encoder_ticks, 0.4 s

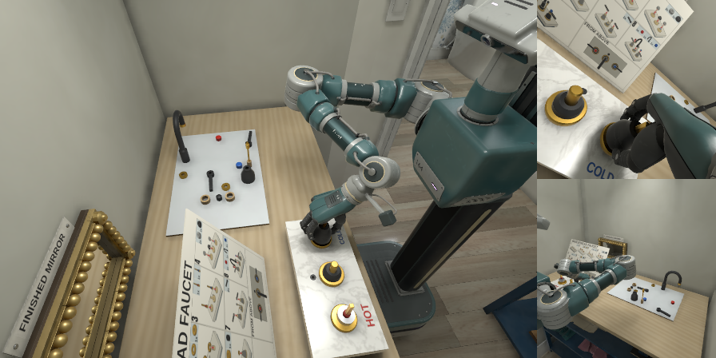R joints 97 14 -97 129 57 -98 113, 393 88 85, 3 0 -100, 100 3 3, 42, tips 15 17 124, 24 74 125, 6 74 125, -10 42 56, -22 42 51. Torso joints 583. Base. Camera 566 456 717, -7 -67 -74, -99 12 -2
3153,2203,948,3510,2693,938,3332,42,15,17,124,24,74,125,6,74,125,-10,42,56,-22,42,51,583,0,0,2048

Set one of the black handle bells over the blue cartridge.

3144,2202,939,3511,2680,940,3337,27,16,26,123,23,69,125,6,70,124,-10,42,56,-21,41,52,583,0,0,2048
